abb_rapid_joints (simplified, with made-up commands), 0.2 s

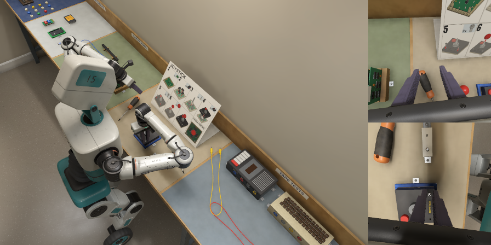R joints 87 23 -77 126 -86 101 -163, 297 -54 50, -1 1 -100, -100 7 1, 14. L joints 127 65 -105 138 -92 82 84, 405 232 132, 47 -1 -88, 16 -98 10, 50. Torso joints 287. Base. Camera -99 -915 1483, 36 48 -80, 83 -55 5
T_ROB_R: MoveAbsJ [86.7,23.5,-77.2,125.7,-85.5,100.7,-163.4], v10, fine, tool0;
T_ROB_R: g_MoveTo 14.4;
T_ROB_L: MoveAbsJ [127.0,64.9,-105.4,138.2,-92.4,81.8,83.9], v10, fine, tool0;
T_ROB_L: g_MoveTo 49.7;
Set_torso [287.4];
Set_base [0.0,0.0,0.0];

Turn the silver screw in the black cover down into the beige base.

T_ROB_R: MoveAbsJ [86.7,23.5,-77.2,125.7,-85.5,100.7,-164.4], v10, fine, tool0;
T_ROB_R: g_MoveTo 0.4;
Set_base [0.0,-0.1,0.0];
